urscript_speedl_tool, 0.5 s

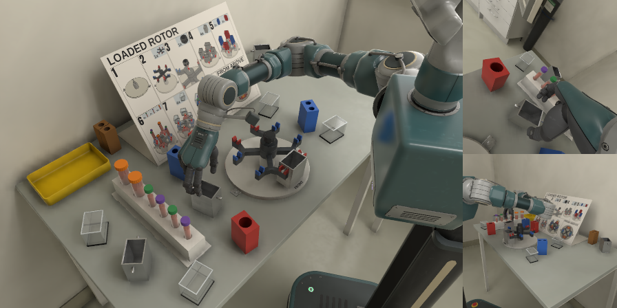R -74 693 601, 1 100 0, -50 0 -87, 64, tips 15 7 124, 24 87 126, 7 87 126, -10 40 66, -21 40 59. Base. Camera 1583, -1 71 71, 100 1 0

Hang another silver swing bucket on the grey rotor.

speedl(in_tool([0.003, 0.005, 0.030, 0.00, 0.00, -0.02]), a=5)
rq_move(109)
set_thumb([0.000, 0.010, 0.000])
set_index([0.000, -0.007, 0.000])
set_middle([0.000, -0.010, 0.000])
set_ring([0.000, 0.000, 0.000])
set_little([0.000, 0.000, 0.000])
set_base([0.000, 0.000, 0.000])
